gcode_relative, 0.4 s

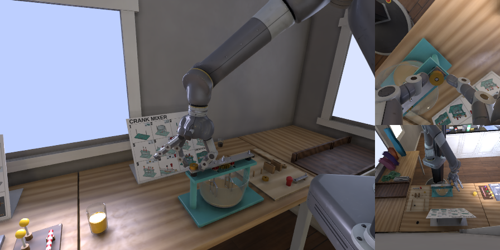R 287 476 999, 2 5 -100, 27 96 6, 35, tips 0 -30 176, 30 124 158, 0 28 178, -30 122 160. Base. Camera -318 446 1342, 94 8 -32, 9 -100 1

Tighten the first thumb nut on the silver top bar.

G91 G1 X-0.1 Y-0.1 Z0.8 A0.0 B0.0 C0.0 S24.5
M100 (thumb) 0.0 2.2 0.3
M100 (index) 0.0 1.1 -0.6
M100 (middle) 0.0 -8.7 0.8
